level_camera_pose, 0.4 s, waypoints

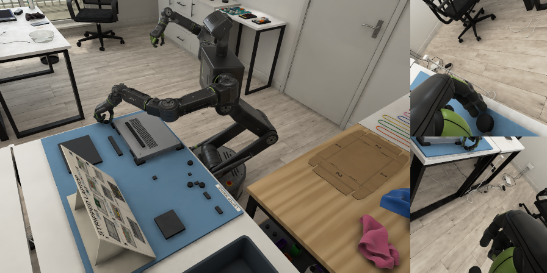R -259 749 1821, 0 100 0, -59 0 -81, 17, tips 17 24 107, 17 70 108, 7 43 74, -10 40 66, -21 39 59. L -471 928 1215, 0 100 0, 100 0 -1, 29, tips 15 -25 124, 24 -69 126, 6 -69 125, -10 -40 66, -22 -39 60. Base. Camera 954, 5 64 77, 100 -7 0
R435687705500600500441500419017t500500500i500500500m500500500r500500500l500500500 L382732554500600500600500499029t500500500i500500500m500500500r500500500l500500500 B500500500

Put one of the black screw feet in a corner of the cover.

R435687705500600500441500419018t500500501i501499500m500500499r500500499l501500499 L382733554500600500600500499023t500495500i500506500m500505500l500499500
